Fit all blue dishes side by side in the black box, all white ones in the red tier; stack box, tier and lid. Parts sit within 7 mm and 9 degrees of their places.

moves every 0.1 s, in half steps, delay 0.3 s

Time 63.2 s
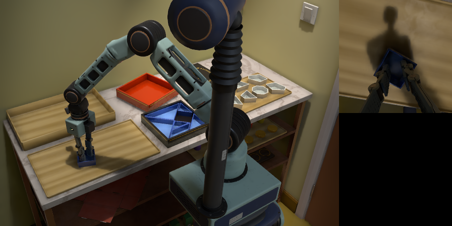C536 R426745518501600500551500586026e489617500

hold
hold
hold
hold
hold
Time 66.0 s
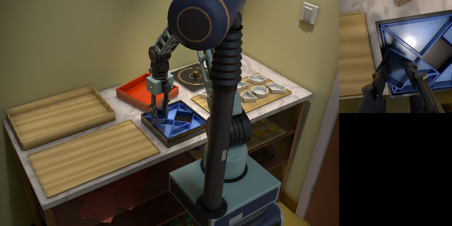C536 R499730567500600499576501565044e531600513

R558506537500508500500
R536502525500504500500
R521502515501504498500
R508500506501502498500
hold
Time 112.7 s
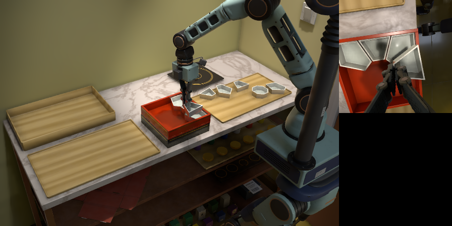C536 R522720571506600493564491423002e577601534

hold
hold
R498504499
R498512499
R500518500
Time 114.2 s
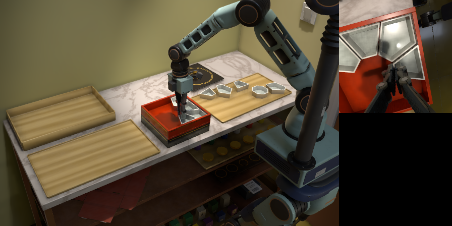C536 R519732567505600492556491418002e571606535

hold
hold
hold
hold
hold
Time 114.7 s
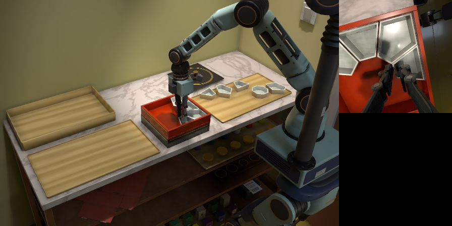C536 R519734567505600492556491418016e570607535

hold
hold
R500484500
R500468500
R500450500
R502444504
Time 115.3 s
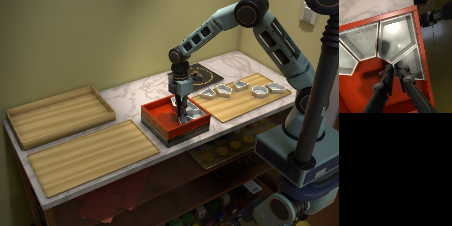C536 R519734567505600492556491418013e570607535

R513458521500498500500
R527480540502496501500
R540494564503494503500
R549498579505492504500
R554500586506490505500
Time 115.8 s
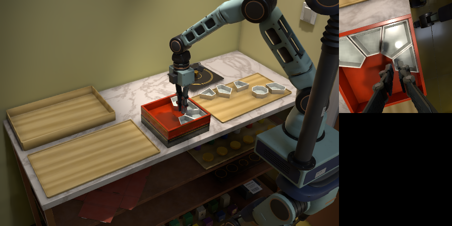C536 R520722568505600493557491418013e576602533

R555500587506490505500
R557500588506490502500
R557502588506490502500
R555504587506490505500
R555506584506492505500
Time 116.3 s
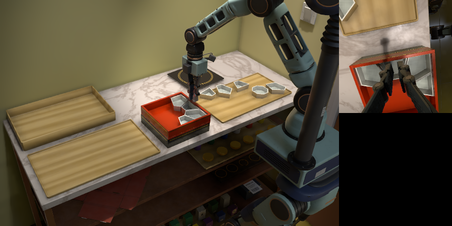C536 R533721590501600497563497422013e582600541

R555518587506492505500
R550532580505490504500
R548548576505492504500
R543552567505494504500
R532540550506494502500
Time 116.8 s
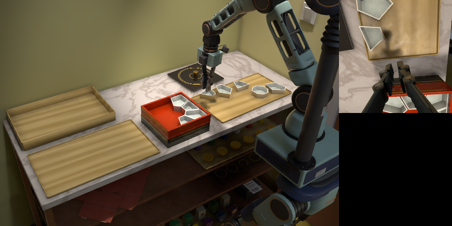C536 R549723614497600502570504428013e588602552

R521528531
R508512512
R502502504502500501500
hold
hold
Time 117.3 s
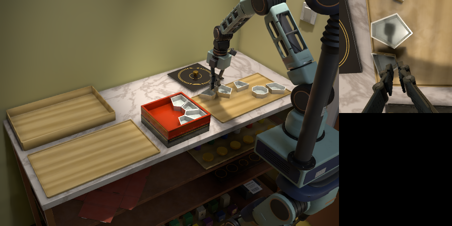C536 R559735630494600505574508433013e590609564

R500512497
R500524497
R500532500
R500534500
R500530500
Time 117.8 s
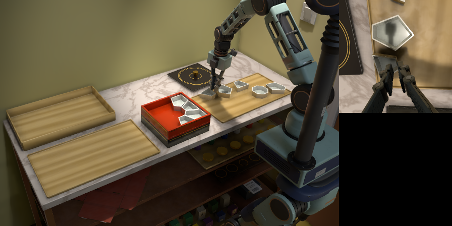C536 R559736630493600505574509433013e590609565

R500524500
R500516500
R500512500
hold
hold
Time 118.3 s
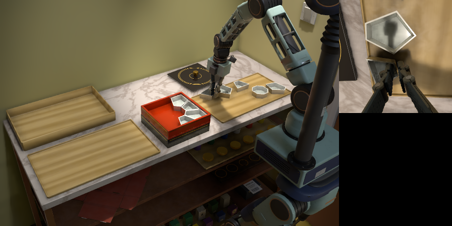C536 R559744630493600505574508433013e588613569

R500498500500498500487
hold
R500500500500500500500
hold
hold
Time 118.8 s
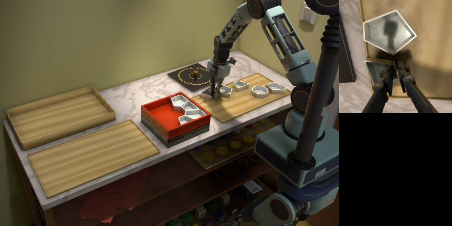C536 R559746630493600505574508433013e588614569

hold
hold
hold
R488482490500502500500e503488490
R475462477500504500500
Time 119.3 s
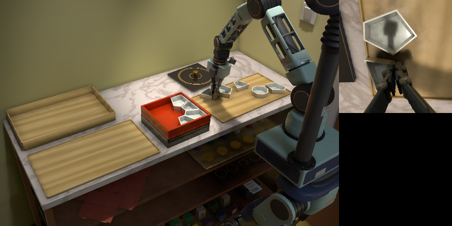C536 R559746630493600505574509433002e588614569

R460440464500504500500
R447430454500506500500
R440424450500508500500
R438428446500508500500
R434438445500508500500
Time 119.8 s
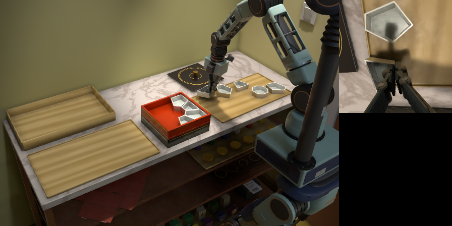C536 R554738625493600505573509432002e587610564

R428448440500510500500
R424470435500510500500
R420490431499510502500
R416502428499510502500
R420506431500510500500
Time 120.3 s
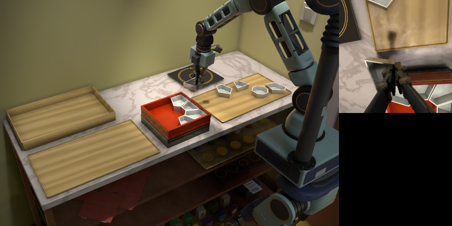C536 R536720610494600507566509426002e584602547

R422510431500510500500
R430512440499508502500
R449510458499506502500
R470506473
R489502488
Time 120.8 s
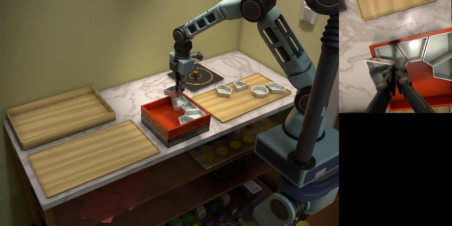C536 R514720591496600507559508420002e574605538

hold
hold
R500504500500502500500
R502510501
R502516501
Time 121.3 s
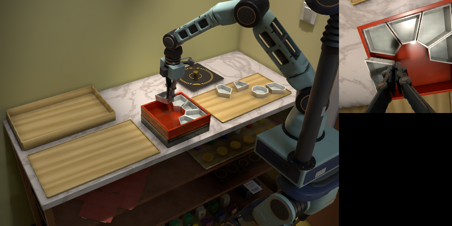C536 R507722584495600506557508418002e570607535

R502520501
R500522500
R500522500
R500524503
R501524506502500501500
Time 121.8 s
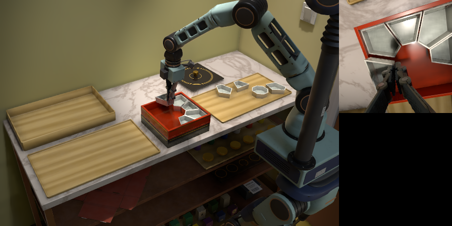C536 R507725584496600506556508417002e569608536

R499522504
R500516503
R500512500
R500508500500500500510
R500504500500500500507
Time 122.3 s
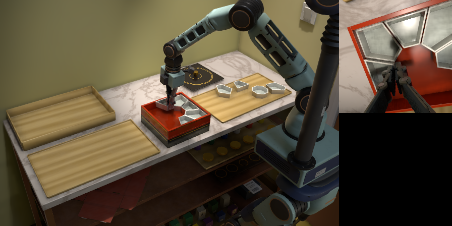C536 R507732585495600507556508417002e566611537

hold
hold
hold
hold
R500484500
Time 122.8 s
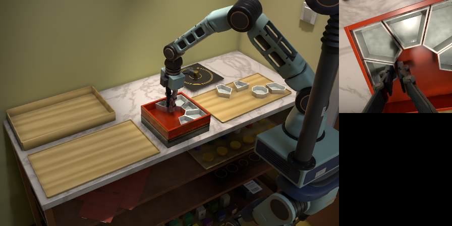C536 R507734585495600507556508417013e566612537

R500468500
R500450500
R503444505498498499500
R517458517498490499500
R534482534498482496500
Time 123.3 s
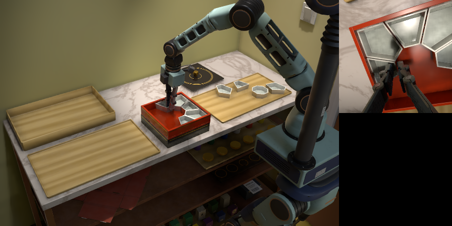C536 R507729585495600507556508417013e567610537

R550496549495474496500
R561500561495468496500
R569500567495464496500
R570500569497462495500
R570500569497462495500
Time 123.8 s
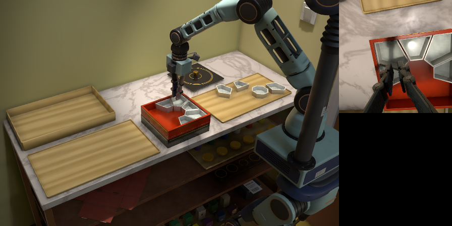C536 R515721594496600504569505427013e573606540

R569502567497464495500
R570502569497464495500
R570500569497464495500
R569500567499464494500
R569506567499462494500
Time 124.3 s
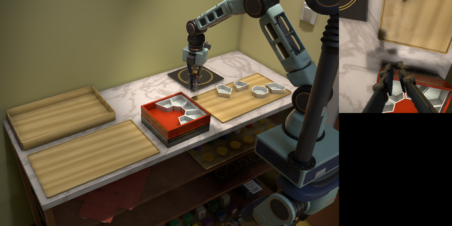C536 R535722612500600500590500456013e581606553

R569518567499462494500
R566532565499464494500
R561546558499468494500
R555554553499472494500
R541544539501478496500
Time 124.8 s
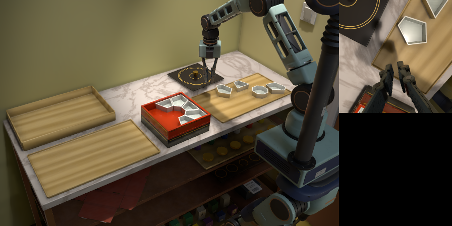C536 R554724631505600499599495490013e588610565

R525528523503486497500
R511512512
hold
hold
hold
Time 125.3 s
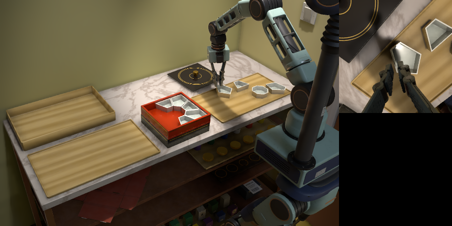C536 R565735642509600500599491510013e591618575

hold
hold
R498500499
hold
hold
hold
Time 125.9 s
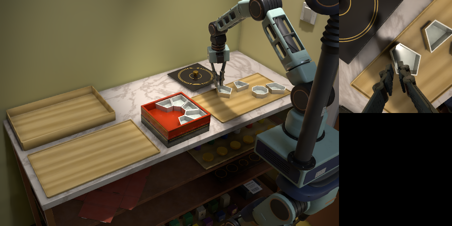C536 R565735642509600500599491510013e591618575

R500512500
R500524500
R500532500
R500534497
R498530499
R500524500
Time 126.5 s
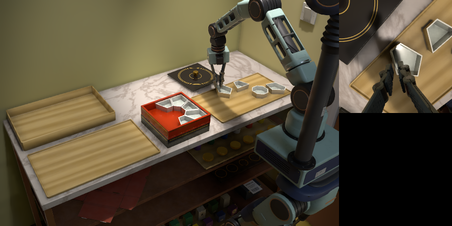C536 R565738642509600501599491510013e590619576

R500518500
R500512500
hold
hold
R500500500500500500487
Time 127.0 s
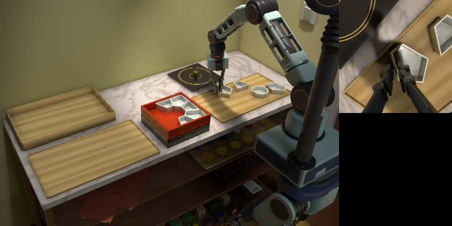C536 R565745642509600500599491510013e589623578

hold
hold
hold
hold
hold
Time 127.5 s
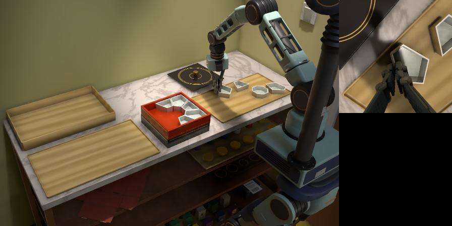C536 R565746642509600500599491510003e589624579

hold
hold
R493482489500502500500
R484462479500504500500
R469440462500508500500
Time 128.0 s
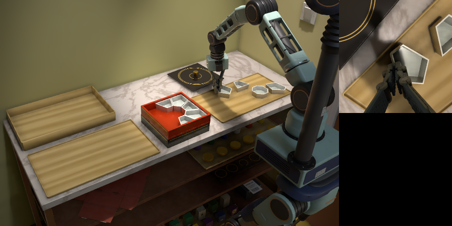C536 R565746642509600500599491510002e589624579

R460428448500512500500
R454424439500514500500
R453426435498516499500
R450438432498518499500
R443452427498518499500
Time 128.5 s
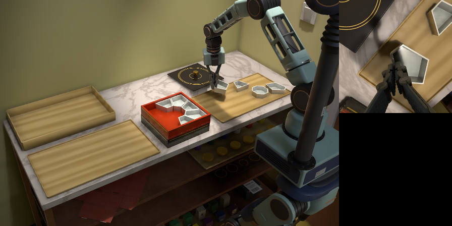C536 R557732633508600501600492503002e588615570

R440472422498518499500
R435488415500520500500
R435498415500520500500
R434498414499520502500
R435500412497520500500
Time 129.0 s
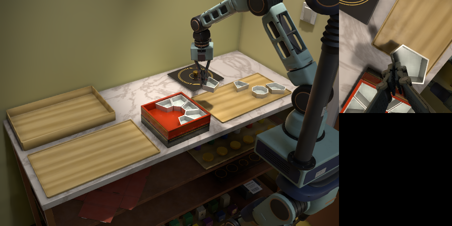C536 R542719612509600499599491485002e584606556

R437500417498520499500
R434500414500520500500
R435500415499520502500
R435502412499520502500
R435506415499520502500e473510473
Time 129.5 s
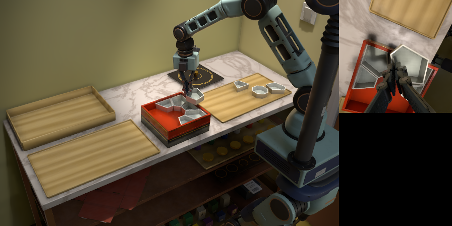C536 R524719588509600497594490467002e577605544

R437510419500518500500e472514474
R443512427500518500500
R459510446499514502500
R474506466499508502500
R489502485
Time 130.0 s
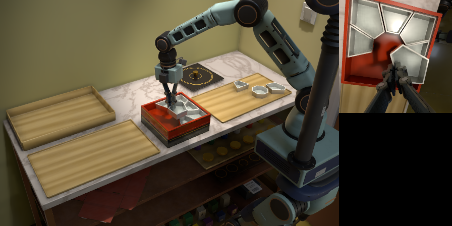C536 R507720566508600496586491450002e570607535

hold
hold
hold
R500504500
R499512502
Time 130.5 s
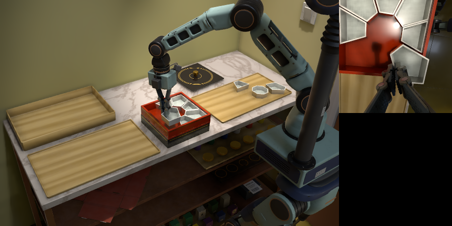C536 R502722559507600495583491445002e566609532

R500518500
R500518500
R500520500
R500522500
R500526497
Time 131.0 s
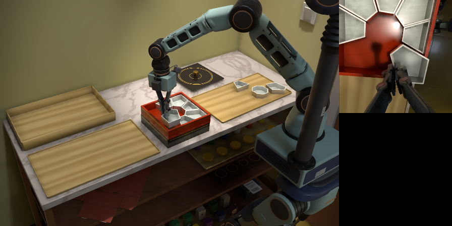C536 R502724559508600495583491445002e566610533

R499526494
R499522494502500501500
R500516497
R501512498
R501510498501500498510
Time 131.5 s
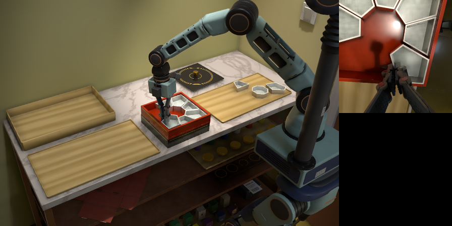C536 R501731558507600495583491446002e563613533

R500504500501500498507
R500500500500500500500
hold
hold
hold
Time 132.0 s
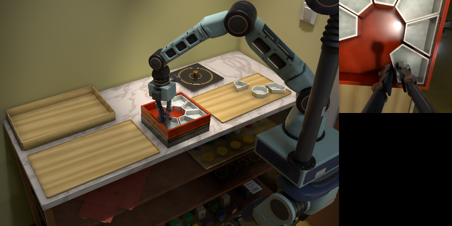C536 R501734558507600496583491445013e562614533

R500484500
R499464502
R500448503
R505444507
R522460523498494499500
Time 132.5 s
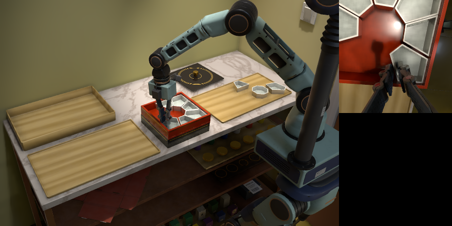C536 R502731558507600496583492445013e563613533

R540482543498490499500
R556496561500486500500
R567498576500482500500
R572500580500482500500
R573502584500482500500
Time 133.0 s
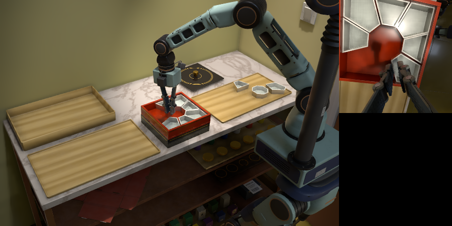C536 R508722565508600496586491450013e569608534

R575500582500480497500
R575500582501480498500
R573500581500482500500
R573500581500482500500
R572500580501482498500
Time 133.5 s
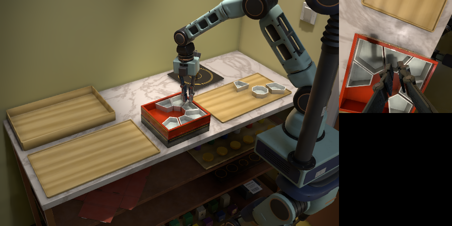C536 R528721587508600497594491466013e578604543

R572500580501482498500
R573500581501480498500
R573502581500480500500
R575500582500482500500
R573500581501482498500
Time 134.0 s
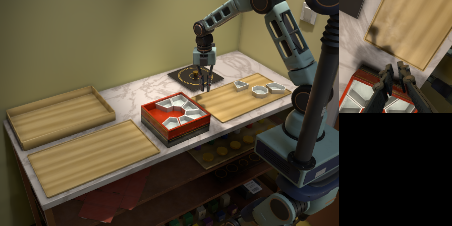C536 R548721610508600498598491483013e586603553

R572500583501482498500
R572504580500482500500
R572516580500482500500
R571532577501482498500
R564548571503482500500
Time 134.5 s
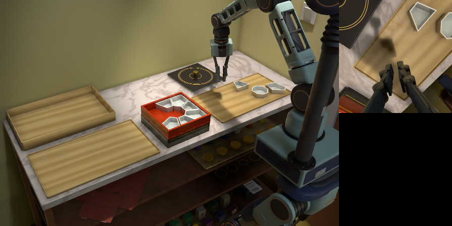C536 R568722632509600499600491501013e594606564

R557554563503484500500
R541544547501490498500
R525528529500494500500
R511514512
hold
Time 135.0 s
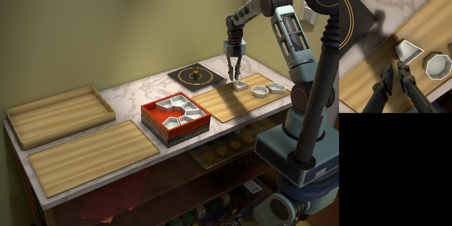C536 R586732652509600500598491517013e601616579

R498500499
R499498502
hold
R500502500
R500512500
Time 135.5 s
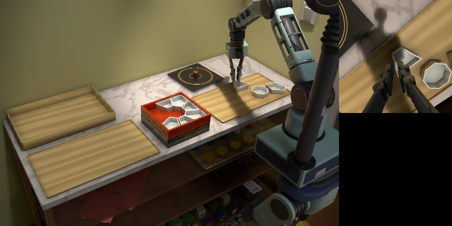C536 R588735654509600501598491519013e602620582

R500522500
R500530500
R500534500
R500530500
R500524500
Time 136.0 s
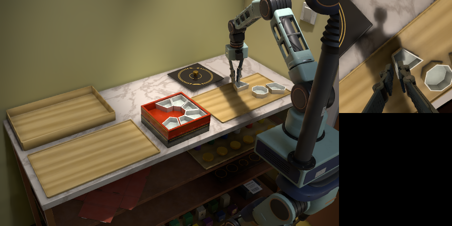C536 R588738655509600501598491519013e602621583

R498516499
R498510499
R500504500
hold
R500500500500500500487
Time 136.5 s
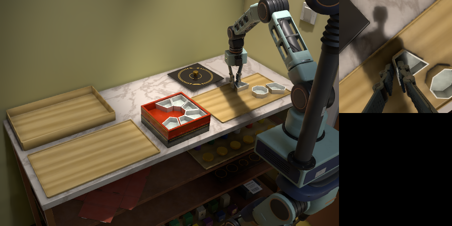C536 R588745655509600501598491519013e601625585

R500500500
hold
hold
hold
hold
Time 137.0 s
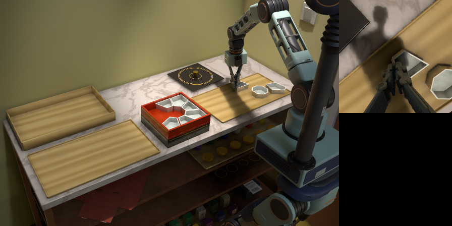C536 R588745654509600501598491519003e601625585

hold
hold
R489482491500506500500
R475464480500512500500
R460442464500518500500
